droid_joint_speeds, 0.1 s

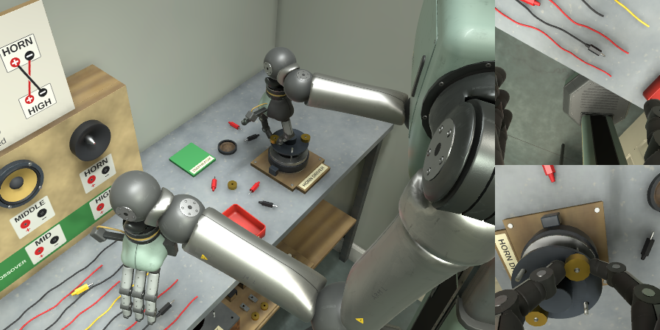R joints -9 7 3 108 39 -101 -9, 387 -339 107, 0 -1 -100, 85 -53 0, 19, tips 0 -20 145, 23 94 136, 0 17 146, -23 97 134. L joints 10 3 -10 104 11 -114 90, 501 194 201, 0 0 -100, 0 -100 0, 126, tips 0 76 145, 23 -74 147, 0 -74 147, -23 -74 147. Torso joints 923. Base. Camera 226 616 1001, 17 -67 -72, -97 -25 1

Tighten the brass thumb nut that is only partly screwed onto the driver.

[0.04, 0.14, -0.18, -0.04, 0.45, -0.06, 1.01, 0.97, 0.000, 0.019, -0.010, 0.000, -0.016, 0.009, 0.000, -0.039, -0.029, 0.000, -0.011, 0.008, 0.00, 0.00, 0.00, 0.00, 0.00, 0.00, 0.00, 0.00, 0.000, 0.000, 0.000, 0.000, 0.000, 0.000, 0.000, 0.000, 0.000, 0.000, 0.000, 0.000, -0.001, 0.000, 0.000, 0.00]
